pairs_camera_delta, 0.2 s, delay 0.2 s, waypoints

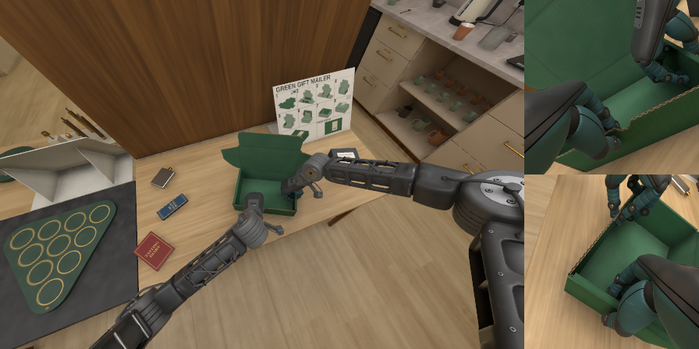R 135 96 734, 32 50 80, -94 9 32, 7, tips 15 37 123, 24 59 125, 6 58 124, -10 44 56. L -15 131 689, 0 40 92, 1 92 -40, 0, tips 14 -37 124, 24 -48 125, 5 -50 125, -10 -43 55. Base. Head 0 60. Camera 1505, 0 -50 -87

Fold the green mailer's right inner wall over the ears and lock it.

R: position x=+3 y=-8 z=-12 rotation rx=+0.6 ry=-4.5 rz=+3.5 grip=+5 thumb thumb_x=+0 thumb_y=-3 thumb_z=+0 index index_x=+0 index_y=+2 index_z=+0 middle middle_x=+0 middle_y=+2 middle_z=+0 ring ring_x=+0 ring_y=-1 ring_z=+0 | L: position x=-1 y=+6 z=+8 rotation rx=-0.6 ry=-0.2 rz=+0.2 grip=+1 thumb thumb_x=+5 thumb_y=-31 thumb_z=-15 index index_x=-5 index_y=+15 index_z=-7 middle middle_x=+0 middle_y=+14 middle_z=-8 ring ring_x=+0 ring_y=+1 ring_z=+1 | base forward=+0 left=+0 turn_left=+0.0 | head pan=-0.1 tilt=+0.0
